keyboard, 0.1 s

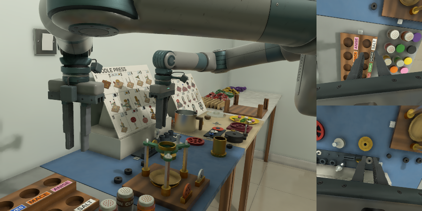R 26 307 1008, 0 100 1, -49 1 -87, 21. L -196 259 637, 0 100 0, 97 0 -24, 32. Base. Camera 449, 1 22 98, 100 -5 0

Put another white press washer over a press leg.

R> a6 r4 s21 x21
